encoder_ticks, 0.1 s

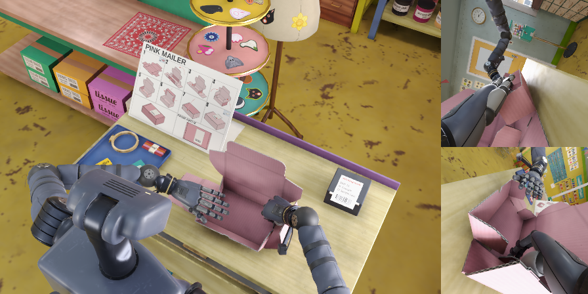R joints 54 45 -65 98 80 -50 -56, 557 -124 901, 40 1 -92, -1 100 1, 0, tips 13 41 123, 23 52 125, 6 54 124, -10 42 56, -22 42 51. L joints 34 54 -61 109 119 -25 -102, 472 81 899, 50 -47 -73, 18 88 -44, 30, tips 56 -104 74, 27 -143 97, 4 -153 102, -18 -145 98, -39 -121 88. Torso joints 722. Base. Camera -199 -405 2190, 54 35 -76, 56 -83 1
2658,2562,1314,3167,2953,1476,1406,0,13,41,123,23,52,125,6,54,124,-10,42,56,-22,42,51,2440,2668,1353,3286,3403,1764,887,30,56,-104,74,27,-143,97,4,-153,102,-18,-145,98,-39,-121,88,722,0,0,2048

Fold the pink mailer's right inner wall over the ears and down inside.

2652,2557,1308,3155,2955,1476,1398,0,18,60,115,21,44,121,5,48,120,-10,42,56,-21,41,52,2441,2648,1360,3249,3416,1740,878,29,57,-104,74,27,-143,97,4,-154,102,-18,-144,98,-40,-123,85,721,0,0,2048
